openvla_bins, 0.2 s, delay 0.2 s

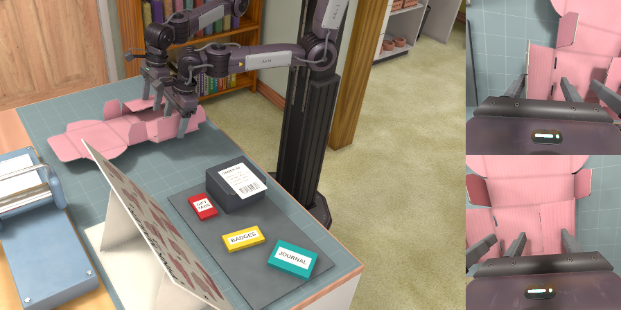R -256 -167 1411, -20 87 46, -55 -49 68, 72. L -172 -85 1314, -28 79 55, -55 -59 58, 72. Base. Camera 1711, 4 -78 -63

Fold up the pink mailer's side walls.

128 128 128 128 128 128 167 128 128 128 128 128 128 168 128 128 128
